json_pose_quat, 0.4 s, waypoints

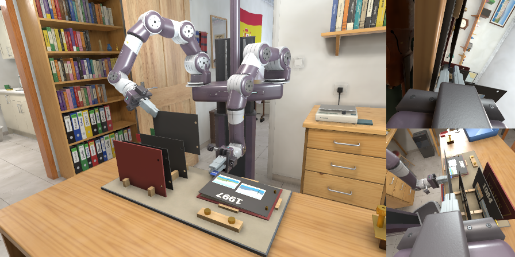R 402 -311 236, 33 75 -58, 91 -42 -2, 1. L 474 -89 36, 91 -41 0, 4 9 100, 13. Base. Camera 1210 -30 415, -94 -16 -29, -15 99 -6
{"right": {"position": [0.402, -0.311, 0.236], "rotation": [0.256, -0.752, -0.472, -0.383], "gripper": 0.001}, "left": {"position": [0.474, -0.089, 0.036], "rotation": [0.612, 0.573, 0.413, 0.356], "gripper": 0.013}, "base": [0.000, 0.000, 0.000]}

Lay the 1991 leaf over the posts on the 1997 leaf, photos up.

{"right": {"position": [0.440, -0.248, 0.325], "rotation": [0.289, -0.760, -0.444, -0.376], "gripper": 0.000}, "left": {"position": [0.463, -0.113, 0.089], "rotation": [0.633, 0.572, 0.386, 0.352]}}
